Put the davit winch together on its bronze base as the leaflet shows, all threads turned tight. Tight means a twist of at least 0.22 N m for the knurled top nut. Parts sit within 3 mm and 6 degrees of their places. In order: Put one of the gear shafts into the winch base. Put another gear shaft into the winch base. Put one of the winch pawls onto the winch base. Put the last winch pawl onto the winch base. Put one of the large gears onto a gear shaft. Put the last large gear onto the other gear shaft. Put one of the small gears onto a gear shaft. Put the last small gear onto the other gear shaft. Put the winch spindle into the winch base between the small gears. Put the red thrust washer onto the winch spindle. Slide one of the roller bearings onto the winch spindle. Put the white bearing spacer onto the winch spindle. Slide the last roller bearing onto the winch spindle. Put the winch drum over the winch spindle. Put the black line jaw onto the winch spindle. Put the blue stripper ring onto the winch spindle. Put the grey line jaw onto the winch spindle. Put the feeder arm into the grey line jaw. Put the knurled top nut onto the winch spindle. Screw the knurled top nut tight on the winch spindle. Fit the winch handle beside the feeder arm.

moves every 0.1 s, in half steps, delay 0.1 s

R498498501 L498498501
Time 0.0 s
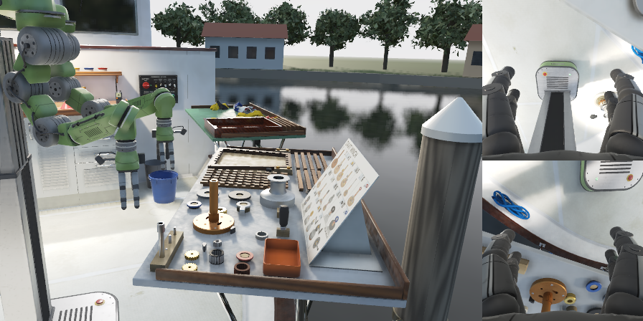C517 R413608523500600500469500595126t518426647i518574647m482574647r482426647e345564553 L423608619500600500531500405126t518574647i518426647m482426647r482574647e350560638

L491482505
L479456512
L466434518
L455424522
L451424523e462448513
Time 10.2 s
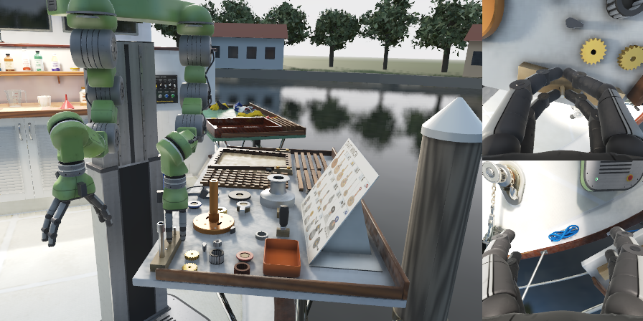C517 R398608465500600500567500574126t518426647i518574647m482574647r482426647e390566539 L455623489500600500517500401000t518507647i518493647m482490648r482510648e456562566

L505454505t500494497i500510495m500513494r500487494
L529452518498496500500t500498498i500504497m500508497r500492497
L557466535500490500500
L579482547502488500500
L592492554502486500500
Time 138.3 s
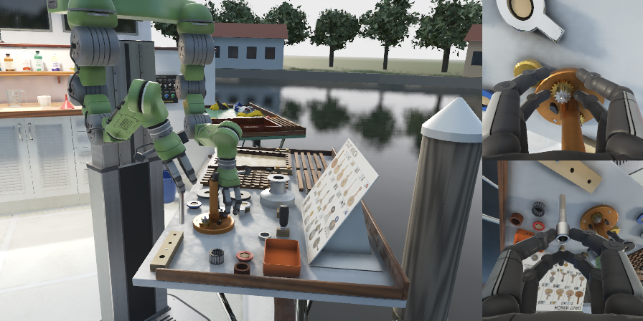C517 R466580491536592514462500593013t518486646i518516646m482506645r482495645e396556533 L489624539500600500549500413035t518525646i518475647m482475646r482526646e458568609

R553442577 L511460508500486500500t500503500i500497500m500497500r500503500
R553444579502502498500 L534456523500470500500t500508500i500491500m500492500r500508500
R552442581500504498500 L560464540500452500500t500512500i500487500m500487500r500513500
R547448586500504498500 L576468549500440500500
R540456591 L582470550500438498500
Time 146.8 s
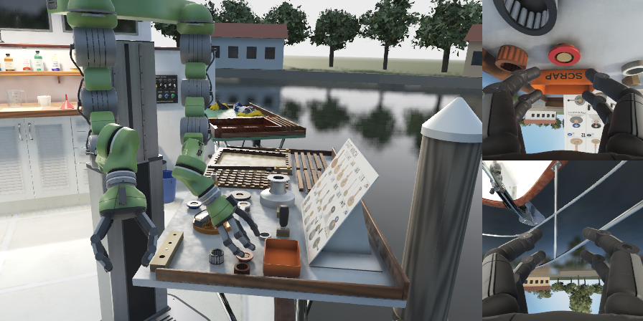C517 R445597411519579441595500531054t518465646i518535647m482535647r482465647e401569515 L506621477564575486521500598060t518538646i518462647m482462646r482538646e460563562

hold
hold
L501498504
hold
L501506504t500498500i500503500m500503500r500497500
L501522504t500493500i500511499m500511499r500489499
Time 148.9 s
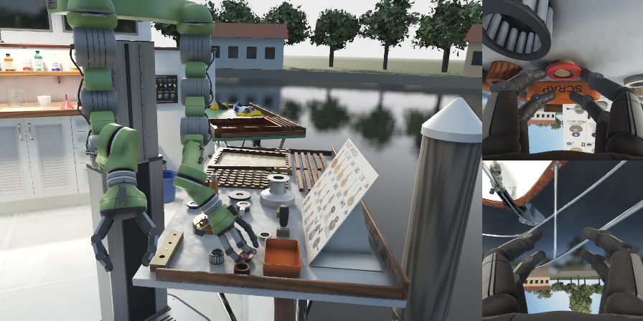C517 R445597411519579441595500531054t518465646i518535647m482535647r482465647e401569515 L507627478564576487520500598041t518529646i518472646m482485642r482515642e460563562

L479416547t500483496i500523494m500504500r500496500
L469420569t500482495i500526492m500503499r500497499
L465422579500498498500
L463424581
L463424579
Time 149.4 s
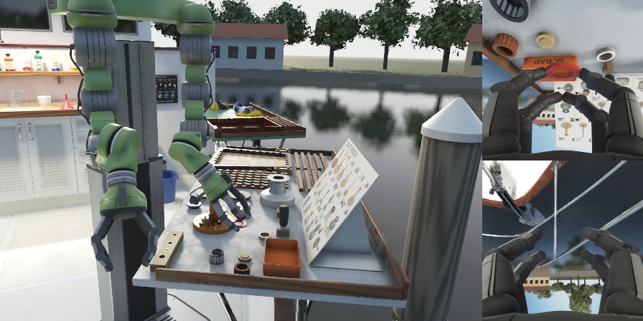C517 R445596411519579441595500531054t518465646i518535647m482535647r482465647e401569515 L500605491564575486521501598041t518528646i518471647m482493640r482507640e457569578

L463424579
L465426579
L462430583502496500500
L460436586
L459452590
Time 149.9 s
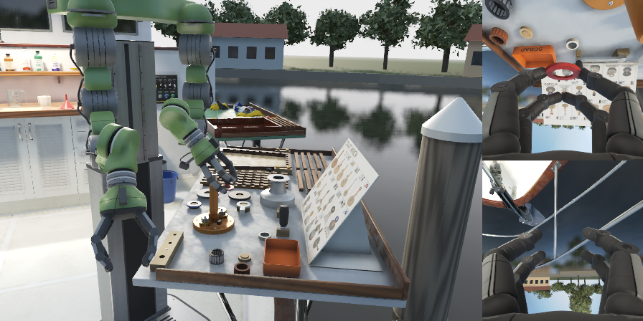C517 R445597411519579441595500531054t518465646i518535647m482535647r482465647e402569515 L491588509564575486520501598041t518528646i518471647m482493640r482507640e455569590

L461476590
L468496575
L479512549
L489518524
Lt500485496i500523493m500499501r500502501
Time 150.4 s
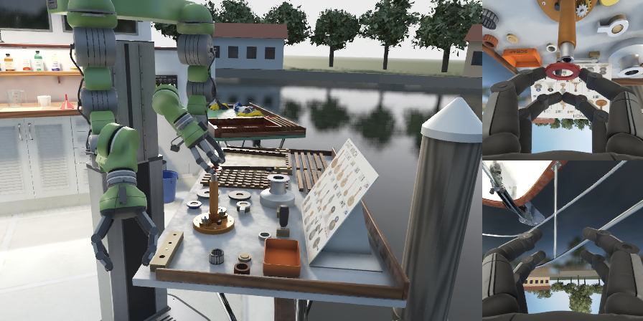C517 R445596411519579441595500531054t518465646i518535647m482535647r482465647e402569515 L482583529564575487520500598041t518528646i518471647m482493640r482507640e455569606

Lt500490498i500516496m500492504r500508504
Lt500492498i500514497m500490504r500510504
hold
Lm500496501r500504501
hold
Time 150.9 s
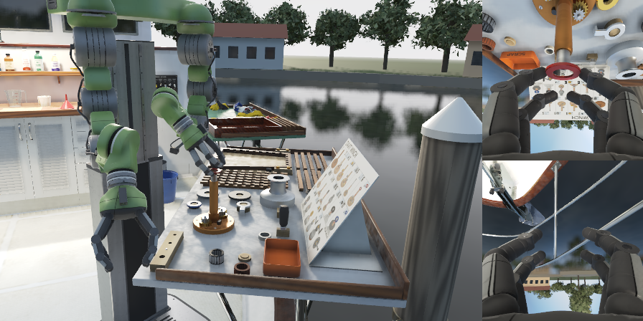C517 R445597411519579441595500531054t518465646i518535647m482535647r482465647e402569515 L482584529564575488519500598042t518529647i518471647m482484644r482516644e455569606

L499500504
L499500504
hold
hold
L500504502t500488498i500517496m500503499r500497499
L502510502t500488497i500518495m500504498r500496498
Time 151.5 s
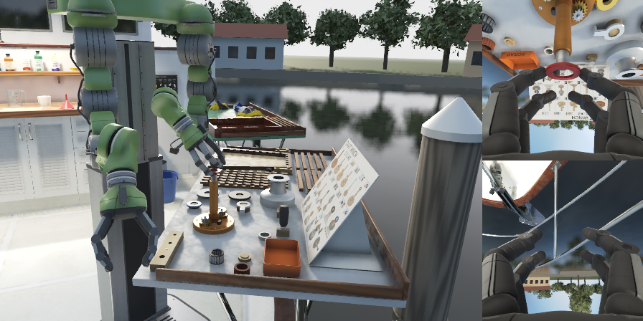C517 R445597411519579441595500531054t518465646i518535647m482535647r482465647e402569515 L481584529564575488519500598042t518529647i518471647m482484644r482516644e455569606

L502528502
L502540502t500488497
L500536502
L500524502
L500532502
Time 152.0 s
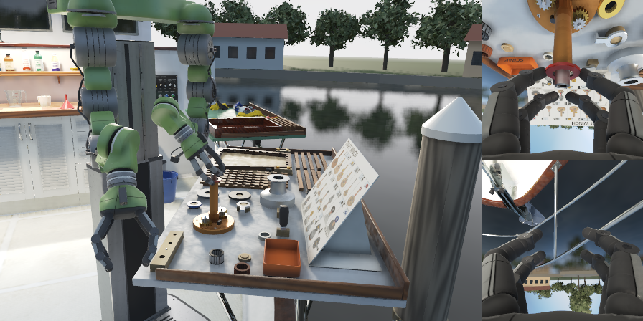C517 R445597411519579441595500531054t518465646i518535647m482535647r482465647e402569515 L482592529565575488519500598041t518529647i518471647m482487642r482513642e455572607

L499550504
L499560504
L500560502t500487496i500520494m500502500r500498500
L500560502t500484496i500524493m500505499r500495499
L500558502t500482494i500527491m500508497r500492497
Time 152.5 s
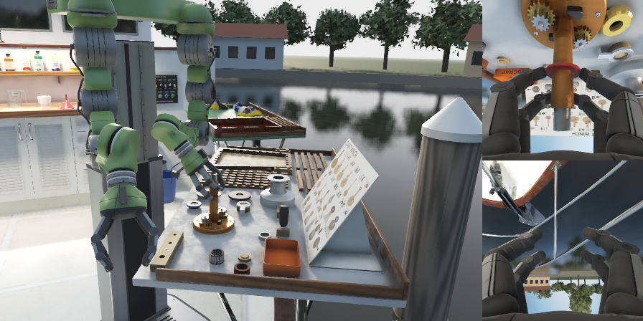C517 R445597411519579441595500531054t518465646i518535647m482535647r482465647e402569515 L482605529565575488519500598041t518528647i518471647m482488642r482512642e456575610

L499558504t500480493i500530489m500510496r500490496
L499556504t500478492i500533487m500510495r500490495
L499540504t500477492i500534487m500509496r500491496
L499520504t500478492i500533487m500507496r500493496
Lt500481494i500529490m500503499r500497499
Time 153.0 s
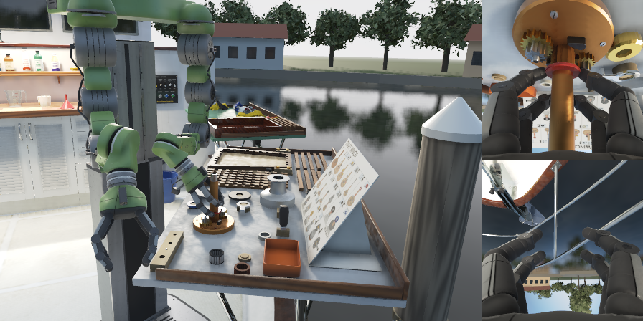C517 R445597411519579441595500531054t518465646i518535647m482535647r482465647e402569515 L482618529565575488519500598040t518528646i518471647m482494640r482506640e456578612

L500500502t500488497i500519495m500494503r500506503
Lt500490498i500516496m500491504r500509504
Lt500491498m500492503r500508503
R496496501 Lt500492498i500512497m500497501r500503501
R475488493 Lt500497499i500504499m500503499r500497499
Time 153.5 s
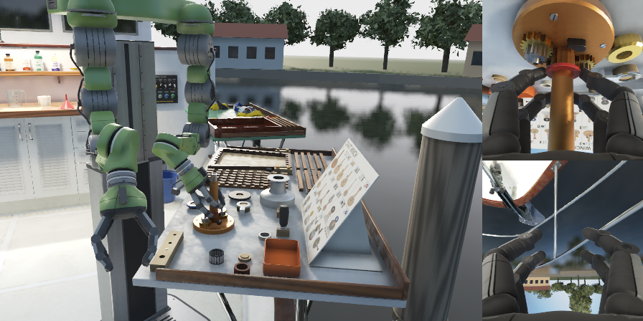C517 R445596411519579441595500531054t518465646i518535647m482535647r482465647e401569515 L482618529564575488519500598042t518529647i518471647m482486644r482514644e456578612

R448482484 Lt500500499i500499500m500505498r500495498
R429484477 Lt500501500i500499500m500503499r500497499
R427494476 Lt500502500i500499500m500500499r500500499
R446506484 Lt500502500i500498500m500498500r500502500
R473516493 Lt500505500i500495500m500491501r500509501
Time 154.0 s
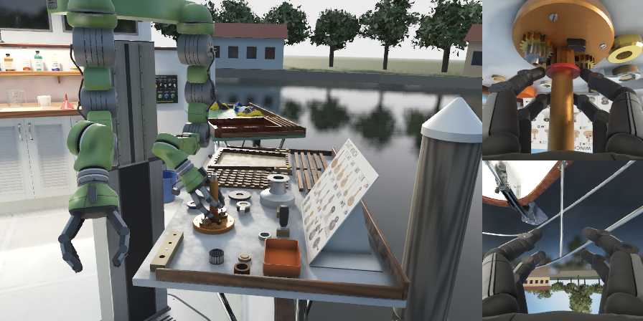C517 R431594406520579441595500532054t518465646i518535647m482535647r482465647e398568513 L482618529564575488519500598046t518531647i518469647m482490642r482510642e456578612

R490512498 Lt500509500i500491500m500479504r500521504
L502494502t500501500i500499500m500484504r500516504
L500466502t500502500i500498500m500485503r500515503
L499436504t500499500i500501500m500492501r500509501
L499408504t500499500i500501499m500494500
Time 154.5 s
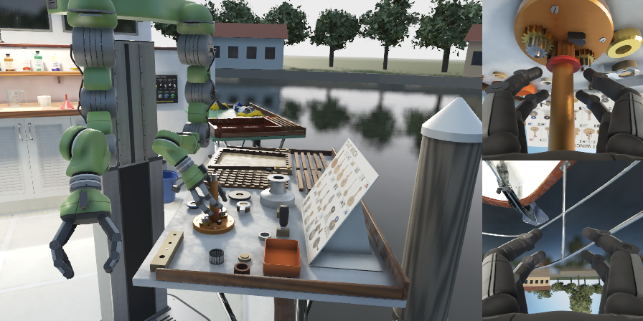C517 R429597405519579441595500532054t518465646i518535647m482535647r482465647e397569513 L482614529564575487519500598056t518536647i518464647m482470646r482530646e456577612

R499498504 L502394502i500501500
L511392498m500498500
L526402491500498502500
L554438471502500502500
L572478452
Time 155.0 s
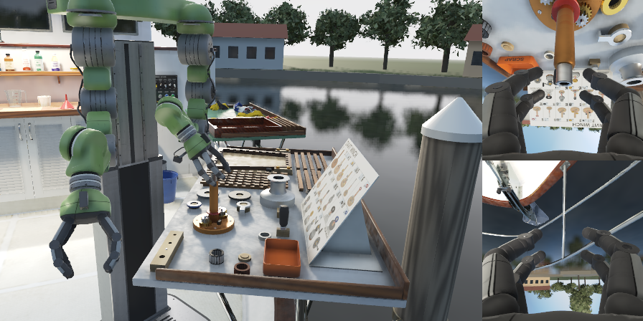C517 R429597405519579441595500531054t518465646i518535647m482535647r482465647e397569513 L487588526563577487519500598054t518535647i518465647m482465646r482534646e455572604

L552514428500500500500
L515534409
L490542399500500502500
L480542399
L478542398
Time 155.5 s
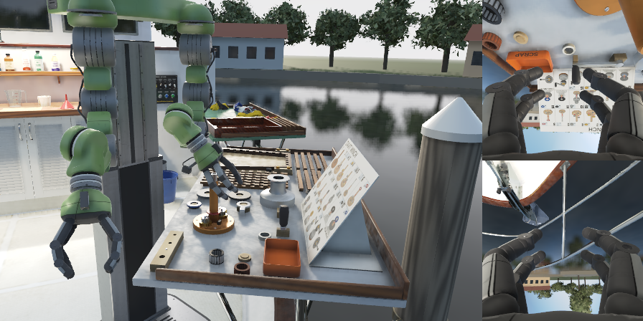C517 R429597405519579441595500531054t518465646i518535647m482535647r482465647e397569513 L493595506562577489519499598054t518535647i518465647m482465646r482534646e456572588

L478544400498502502500
L478546400497504504500
L479550405
L484560424497502504500
L487566449
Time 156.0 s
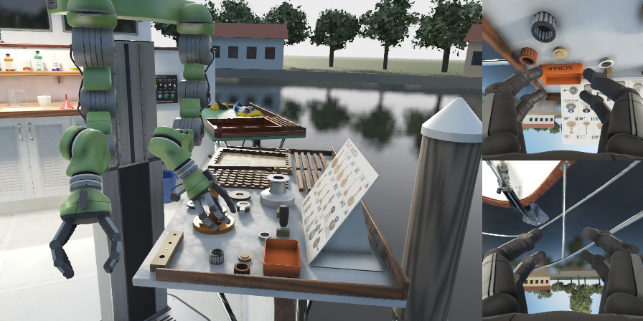C517 R429597405519579441595500531054t518465646i518535647m482535647r482465647e397569513 L489607480562578489519499598054t518535647i518465647m482465646r482534646e454565566

L491558474
L494540491
L498520502
L499506504
L499500504
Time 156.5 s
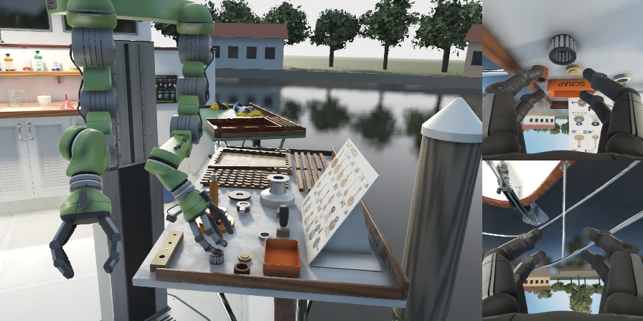C517 R429597405519579441595500531054t518465646i518535647m482535647r482465647e397569513 L488618475561578488520500598054t518535647i518465647m482465646r482534646e453561559

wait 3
L500498502
L500498502
hold
hold
L500514502t500498500i500503500m500503500r500497500
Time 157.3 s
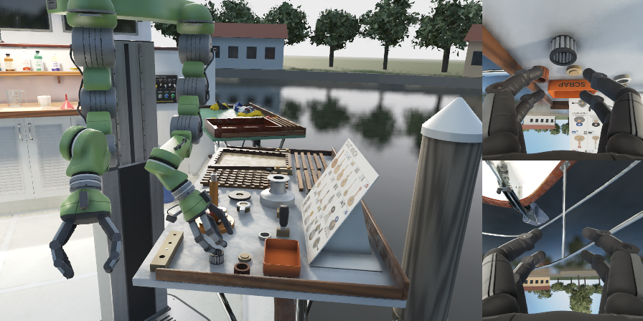C517 R429597405519579441595500531054t518465646i518535647m482535647r482465647e397569513 L487618474561579488520500598054t518535647i518465647m482465646r482534646e453561559

L500530502t500493499i500511498m500510499r500490499
L500532502502502500500t500497500i500504499m500504500r500496500
L499526504t500501500i500499500m500499500r500501500
L500520502t500503501
L499520504t500502500
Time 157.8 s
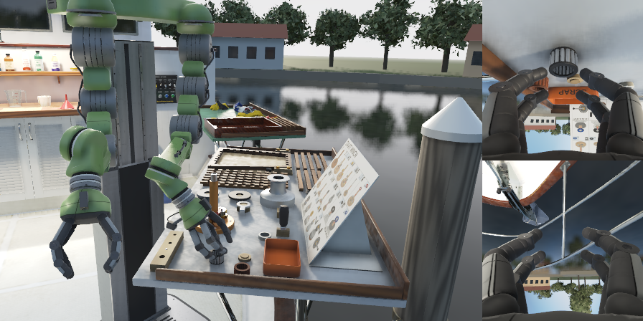C517 R429597405519579441595500531054t518465646i518535647m482535647r482465647e397569513 L487625474561579488520499598047t518532646i518469646m482469646r482530646e453561558

hold
hold
hold
Lt500497500i500503500m500502500r500498500
Lt500492500i500508500m500508500r500492500
Lt500488500i500512500m500511500r500489500
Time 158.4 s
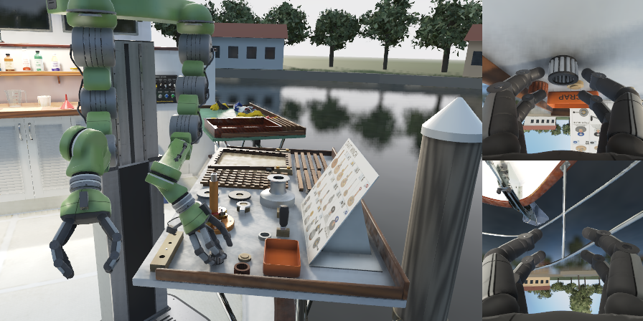C517 R429597405519579441595500531054t518465646i518535647m482535647r482465647e397569513 L487627474560579488520499598047t518532646i518468647m482468646r482531646e453560557

Lt500489500i500511500m500511500r500489500
Lt500497499i500506498m500504499r500496499
Lt500492496i500515494m500510496r500490496
Lt500486494i500524491m500516493r500484493
Li500522492
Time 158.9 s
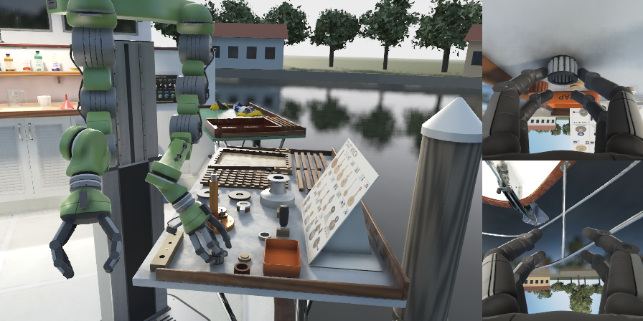C517 R429597405519579441595500531054t518465646i518535647m482535647r482465647e397569513 L487627474560579488521499598036t518526647i518474646m482480645r482520645e453560557

L499492504t500482495i500524492m500512496r500488496
L499464506m500506499
L500430512r500496500
L498414534
L495414562500498500500
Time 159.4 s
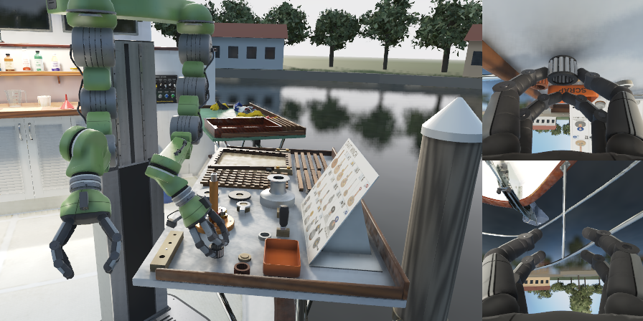C517 R429597405519579441595500531054t518465646i518535647m482535647r482465647e397569513 L487617475560579487521500598034t518525646i518475646m482493641r482506641e453563562

L494416578
L493418584
L493422584
L493422584
L493422582
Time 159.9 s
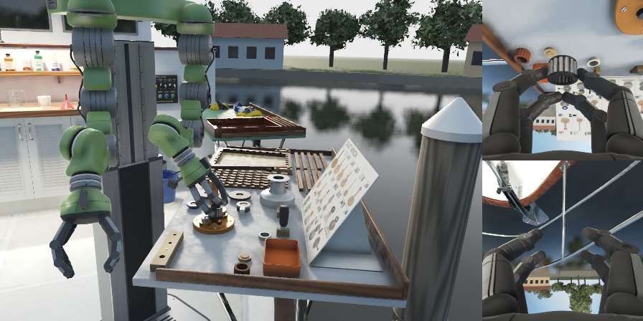C517 R429597405519579441595500532054t518465646i518535647m482535647r482465647e397569513 L485596495560579487521501598034t518525646i518475646m482493641r482506641e453569579

L493424584500496498500
L492430590e500482553
L490440596
L492462598
L493486592e508486577
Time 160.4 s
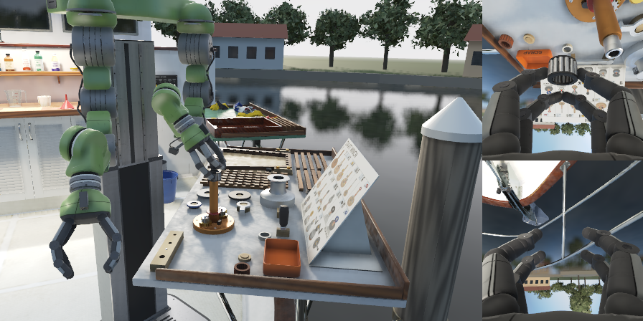C517 R429597405519579441595500531054t518465646i518535647m482535647r482465647e397569513 L483579517560579487520501598034t518525646i518475646m482493641r482506641e454566595

L496506568
L497516540
L499514516502498500500
hold
hold
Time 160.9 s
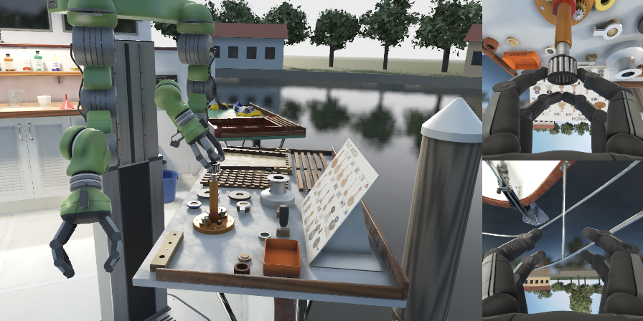C517 R429597405519579441595500531054t518465646i518535647m482535647r482465647e397569513 L482580529560579488519500598034t518525646i518475646m482493641r482506641e455566604

hold
hold
hold
L499500506
hold
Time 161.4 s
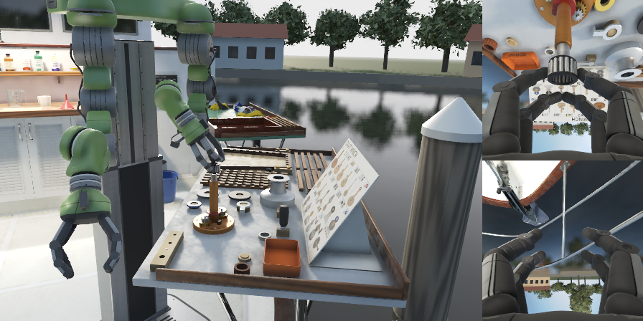C517 R429597405519579441595500531054t518465646i518535647m482535647r482465647e397569513 L482580529561579488519500598034t518525646i518475646m482493641r482506641e455566604

hold
hold
L500504502
L500512502
L500528502
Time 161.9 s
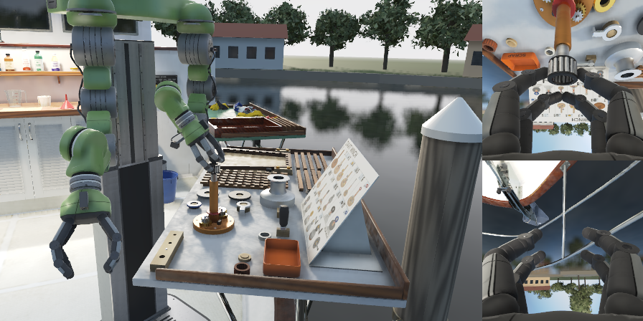C517 R429597405519579441595500531054t518465646i518535647m482535647r482465647e397569513 L482582529561579488519500598034t518525646i518475646m482493641r482506641e455567605

L499540504
L499534504
L500524502
L500532502
L502546502
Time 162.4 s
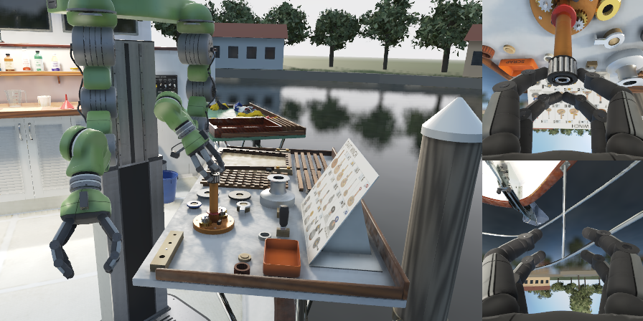C517 R429597405519579441595500531054t518465646i518535647m482535647r482465647e397569513 L482591529561579489519500598034t518525646i518475646m482493641r482506641e455571607

L501554504
L499558504
L497558504
L499558504
L500556502
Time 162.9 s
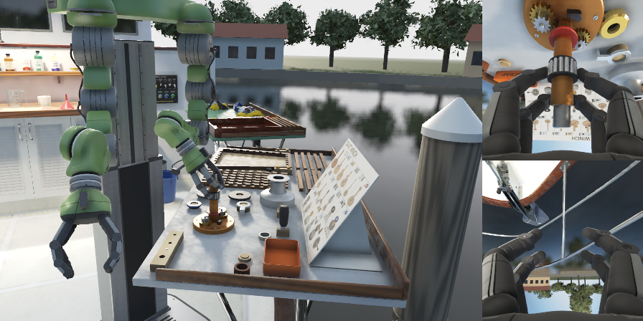C517 R429597405519579441595500531054t518465646i518535647m482535647r482465647e397569513 L482604529561579489519500598034t518525646i518475646m482493641r482506641e456575609

L499554504
L499536504
L499518504
hold
hold
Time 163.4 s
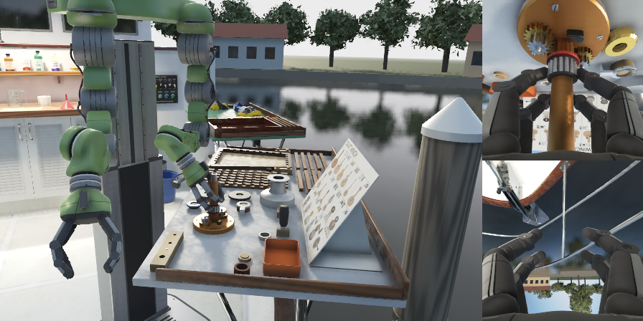C517 R429597405519579441595500531054t518465646i518535647m482535647r482465647e397569513 L482614529561579488519500598034t518525646i518474646m482493641r482506641e456577612

hold
hold
hold
L500500502
L500500500
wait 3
Lt500491498i500513497m500502499r500498499
Lt500499500i500501500m500501500r500499500
Lt500501500i500499500m500499500r500501500
Lt500501500i500498500m500498500r500502500
Lt500502500i500498500m500497500r500503500
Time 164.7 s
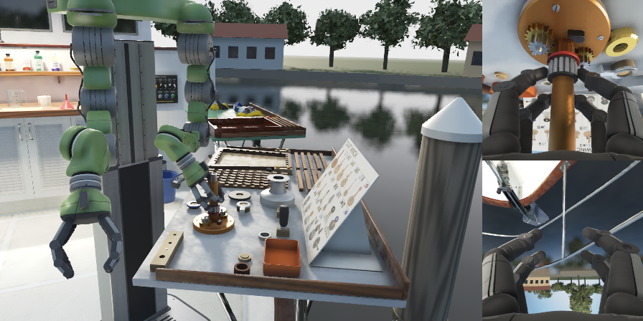C517 R429597405519579441595500531054t518465646i518535647m482535647r482465647e397569513 L482614529560579488519500598037t518526647i518473647m482493642r482507642e456577611

Lt500502500i500498500m500497500r500503500
Lt500509500i500492500m500484503r500516503
Lt500507500i500494500m500480504r500520504
Lt500504500i500497500m500482504r500519504
Lt500499500m500488503r500512503
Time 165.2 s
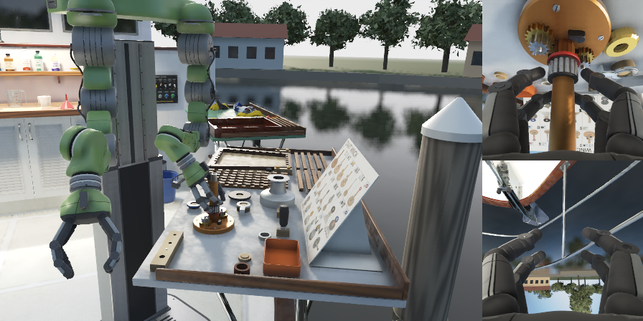C517 R429597405519579441595500531054t518465646i518535647m482535647r482465647e397569513 L482614529560579488519500598051t518534647i518467647m482480644r482520644e456577611

Lr500507501
hold
L502484502m500498500r500502500
L502460502502500502500
L515440495504504511500t500502500i500499500m500498500r500502500
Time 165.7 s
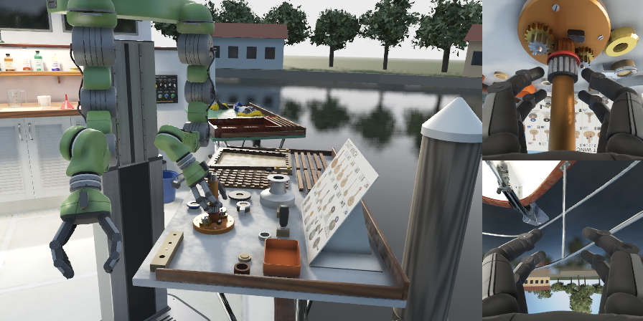C517 R429597405519579441595500531054t518465646i518535647m482535647r482465647e397569513 L482612529560579488519500598050t518533647i518467647m482468647r482532646e456576611

L542432481510508522500m500498500
L567436468515512531500
L581446460516514535500
L585462457515516537500
L588478455513516537500
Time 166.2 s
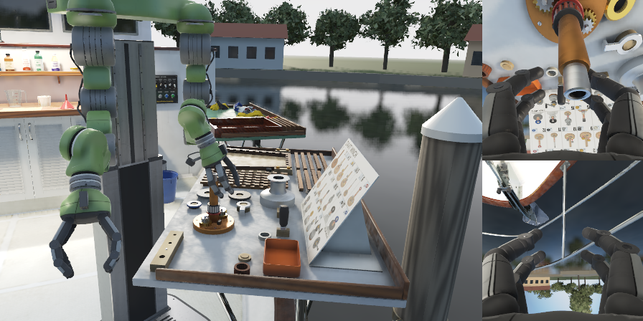C517 R429597405519579441595500531054t518465646i518535647m482535647r482465647e397569513 L495598522538592493528496596053t518535647i518466647m482466647r482534646e460570593

L587500457512516537500
L585522461510516536500
L567550470508516534500
L540580483505514527500
L515596495503510519500
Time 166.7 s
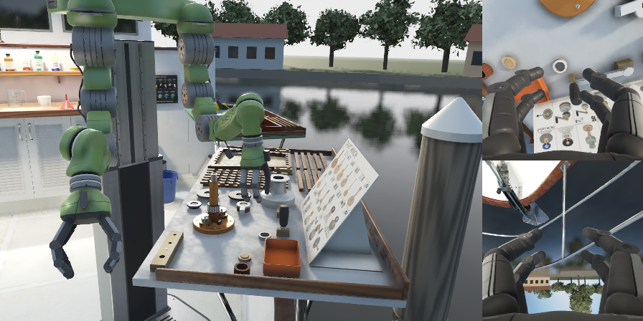C517 R429597405519579441595500531054t518465646i518535647m482535647r482465647e397569513 L514601512508600499541498591053t518535647i518466647m482466647r482534646e474563578

L502596502
L497578504
L495554503
L495530503
hold
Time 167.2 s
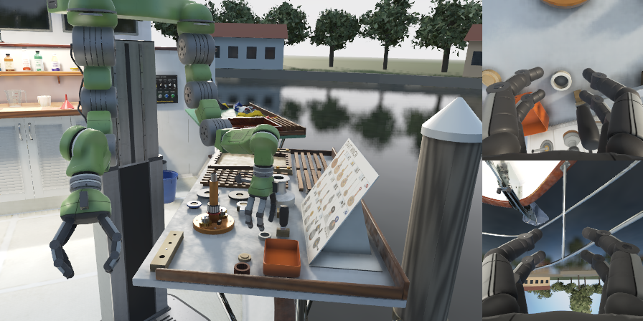C517 R429597405519579441595500531054t518465646i518535647m482535647r482465647e397569513 L516623511500600500545500589053t518535647i518466647m482466647r482534646e477567577

hold
hold
L498518502t500498500i500501500m500502500r500498500
L496534499t500495499i500507499m500507499r500494499
L496538501t500498500i500501500m500502500r500498500
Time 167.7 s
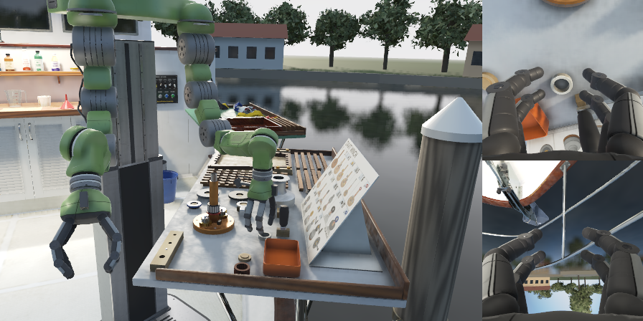C517 R429597405519579441595500531054t518465646i518535647m482535647r482465647e397569513 L516625511500600500545500589052t518534647i518466647m482466647r482534646e477567578

L498528502500500500500
L500516502i500498500
hold
Lm500498500r500501500
Lt500497499i500502500m500502500r500498500
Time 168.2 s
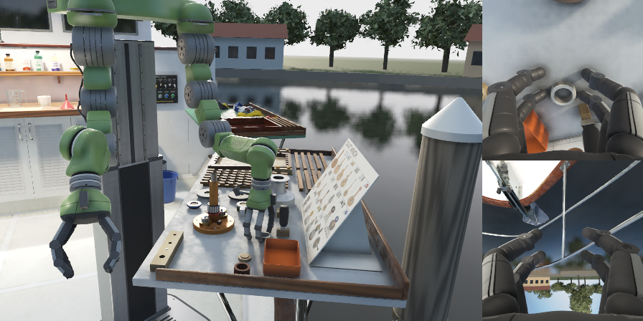C517 R429597405519579441595500531054t518465646i518535647m482535647r482465647e397569513 L515631510500600500545500589048t518532647i518469646m482469646r482532646e477568577

Lt500491499i500508500m500508500r500492500
Lt500488500i500511500m500511500r500489500
Lt500490500i500511500m500510500r500489500
Lt500497499i500506498m500507498r500493498
L499504506t500495497i500511496m500515495r500485495
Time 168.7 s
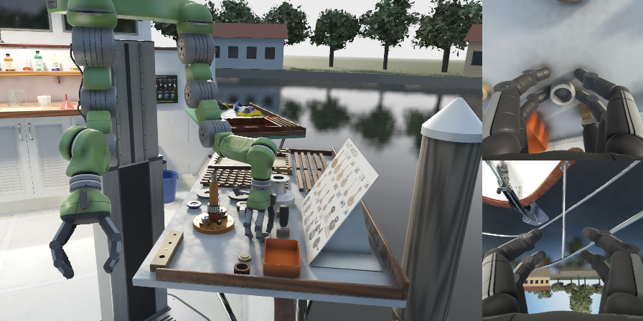C517 R429597405519579441595500531054t518465646i518535647m482535647r482465647e397569513 L515631510500600500545500589028t518521646i518478646m482474647r482526647e476568577

Lt500490495i500517492m500523491r500478491
Lt500491496i500514494m500522492r500478492
Lt500495498i500508497r500479493
Li500501500
Li500499501
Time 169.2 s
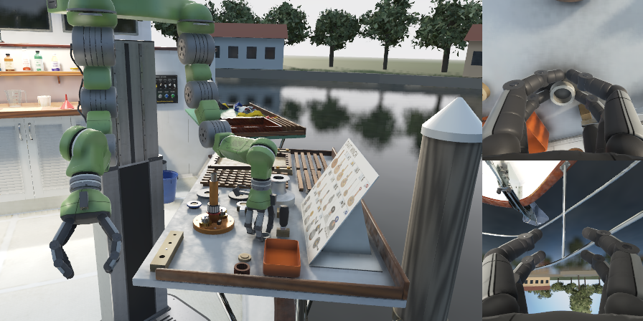C517 R429597405519579441595500531054t518465646i518535647m482535647r482465647e397569513 L515631510500600500545500589001t518511641i518494640m482475646r482525646e476568578

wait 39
L499496506
L499466506
L502428502
L502400502
L499390504
L497386504
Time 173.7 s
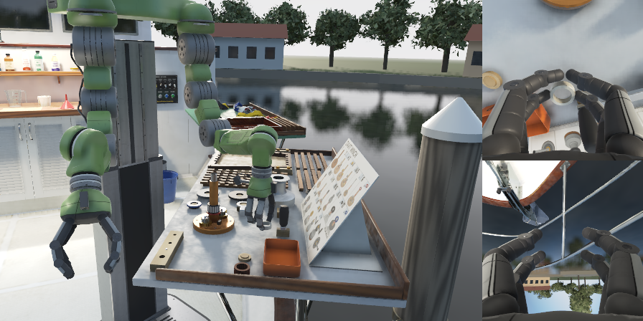C517 R429597405519579441595500531054t518465646i518535647m482535647r482465647e397569513 L515616511500600499545500589001t518511641i518494640m482476646r482525646e477565577

L498384502e510446479
L496386499e510428481
L491390494e505414483
L468408478e494418479
L440432460502498500500e483430472
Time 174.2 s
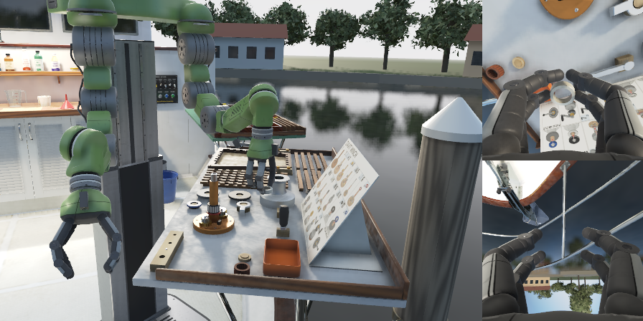C517 R429597405519579441595500531054t518465646i518535647m482535647r482465647e397569513 L514588509500600500545500589001t518511641i518494640m482476646r482525646e477548573

L418464446e473450469
L409486444e469468470
L403498466e464490487
L402500500e459500515
L422502549e461504556
